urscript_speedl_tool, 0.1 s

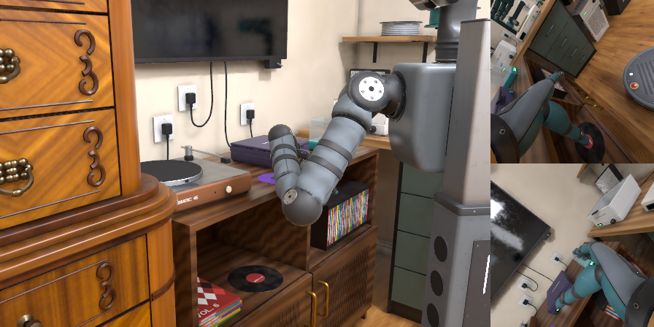R 500 165 1444, -100 2 8, 8 -1 100, 96, tips 15 -12 123, 21 106 124, 4 106 125, -13 107 122, -28 104 102. L 165 408 1160, -9 99 9, -83 -2 -56, 96, tips 15 12 123, 27 -143 97, 4 -153 102, -18 -145 97, -38 -123 85. Camera 1140, 0 25 97, 100 0 0

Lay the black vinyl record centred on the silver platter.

speedl(in_tool([0.000, 0.000, 0.000, 0.00, 0.00, 0.00]), a=5) # right
rq_move(0) # right
set_thumb([0.000, 0.000, 0.000]) # right
set_index([0.000, 0.000, 0.000]) # right
set_middle([0.000, 0.000, 0.000]) # right
set_ring([0.000, 0.000, 0.000]) # right
set_little([0.000, 0.000, 0.000]) # right
speedl(in_tool([0.061, -0.059, 0.194, -0.39, -0.25, 0.72]), a=5) # left
rq_move(0) # left
set_thumb([0.000, 0.000, 0.000]) # left
set_index([0.000, 0.000, 0.000]) # left
set_middle([0.000, 0.000, 0.000]) # left
set_ring([0.000, 0.000, 0.000]) # left
set_little([0.000, 0.000, 0.000]) # left
